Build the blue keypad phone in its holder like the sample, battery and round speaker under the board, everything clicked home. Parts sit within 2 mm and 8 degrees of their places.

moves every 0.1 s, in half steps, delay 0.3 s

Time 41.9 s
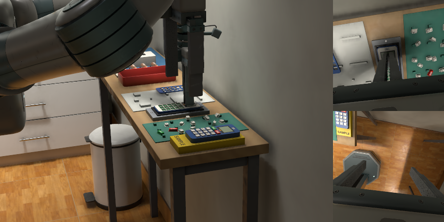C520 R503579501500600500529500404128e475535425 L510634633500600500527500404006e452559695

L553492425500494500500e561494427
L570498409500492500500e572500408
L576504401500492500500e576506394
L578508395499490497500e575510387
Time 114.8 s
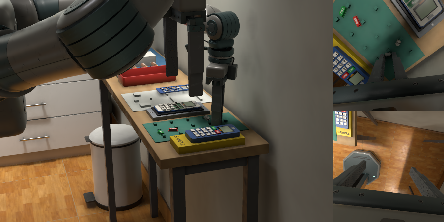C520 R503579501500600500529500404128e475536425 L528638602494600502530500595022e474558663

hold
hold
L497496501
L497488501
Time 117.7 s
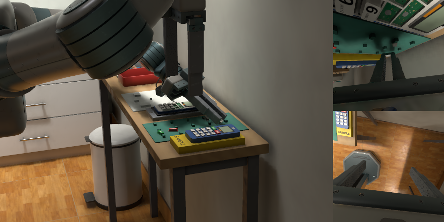C520 R503578502500600500529500404128e475536425 L532635600567554449561500579015e440587704

Le501504498
L497502501500500500507
hold
hold
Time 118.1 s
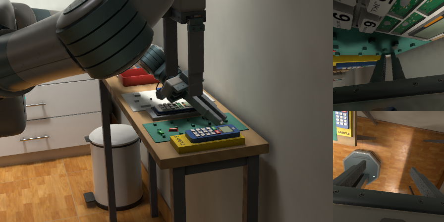C520 R503579501500600500529500404128e475536425 L532636600567552448561500579015e438589705

hold
L498496499
L498492499
L498486499
L497480501
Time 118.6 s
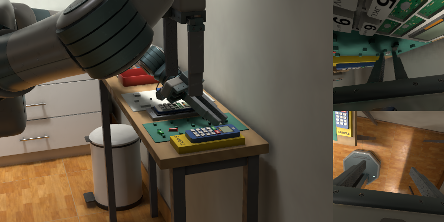C520 R503579501500600500529500404128e475536425 L532636600567552448561500579022e438589705

L497476501
hold
hold
L499494502
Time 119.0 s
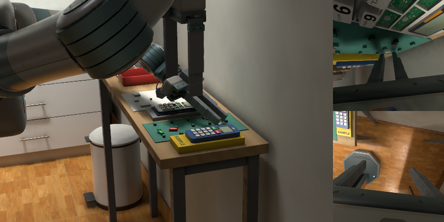C520 R503579501500600500529500404128e475536425 L532634600567552448561500579022e439588705

hold
hold
hold
L497494501
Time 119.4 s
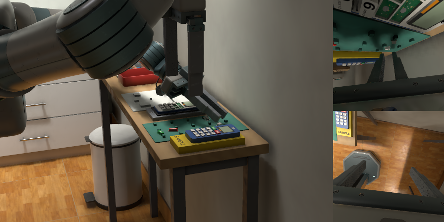C520 R503579501500600500529500404128e475536425 L532633600567552448561500579022e439587705

L497490501
L497490501506500507500e516468494
L498496499513500515500e534440485
L500504500525500532500
L500510500536500546500
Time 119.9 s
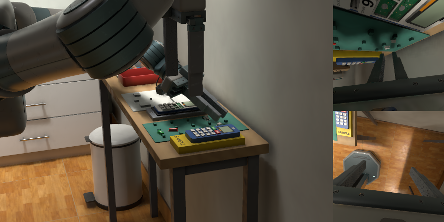C520 R503579501500600500529500404128e475536425 L532632600567552448561500579022e439587705

L501512503546498557500
L499512502550498563500
L496512503550500563500
L493510501545500559500
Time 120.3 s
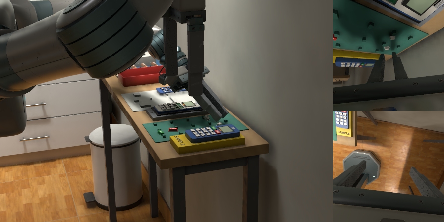C520 R503578502500600500529500404128e475536425 L532633600557569455561500579022e446574701

L491506500534500545500
L492504498523500531500
L496504500
L496506503507500508500
